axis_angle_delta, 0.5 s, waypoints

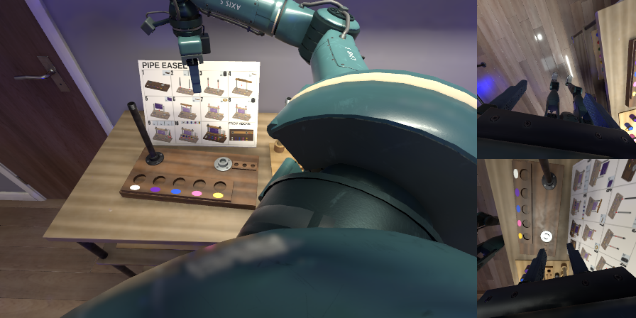R 459 -435 300, 0 0 -100, 72 -69 0, 40. L 376 180 336, 0 0 -100, 0 -100 0, 110. Base. Head -56 48. Camera 74 -65 584, 37 -55 -74, -83 -56 0

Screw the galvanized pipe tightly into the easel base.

right position: -14.2 -13.3 -1.3; rotation: 0.00 0.01 -1.00 11.0
left position: 0.0 0.0 0.0; rotation: 0.81 -0.59 -0.04 0.1
base: 0.0 0.0 0.0
